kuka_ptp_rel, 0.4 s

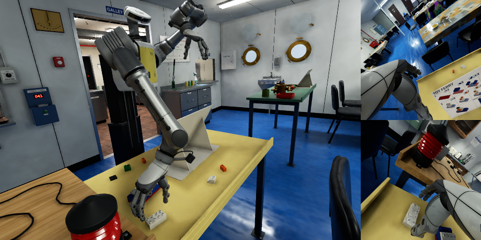R joints 67 71 -125 73 -97 60 -33, 422 -636 59, -2 -1 -100, -53 -85 2, 78, tips 11 3 134, 26 98 136, 7 98 135, -11 44 71. L joints 122 44 -81 115 -87 79 -94, 433 -42 542, -9 5 -99, -97 21 10, 104, tips 9 10 133, 25 -112 135, 6 -113 135, -11 -113 131. Torso joints 821. Base. Camera 683 -1054 477, -32 91 -27, 95 31 -8

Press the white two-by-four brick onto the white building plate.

R: PTP_REL {A1 -0.36, A2 -0.61, A3 -0.12, A4 -0.26, A5 -0.67, A6 -0.37, A7 0.64}
R: GRIP(78.4)
